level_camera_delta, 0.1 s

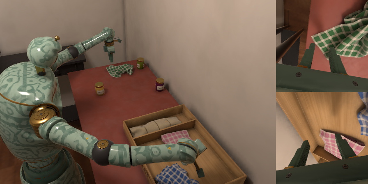R 246 804 629, 39 75 54, -74 60 -30, 60. L -212 837 1535, 1 100 0, 35 -1 -94, 32. Base. Camera 906, 0 60 80, 100 1 0

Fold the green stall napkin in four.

R500501499501500500500 L500500500500500500500 B500500500
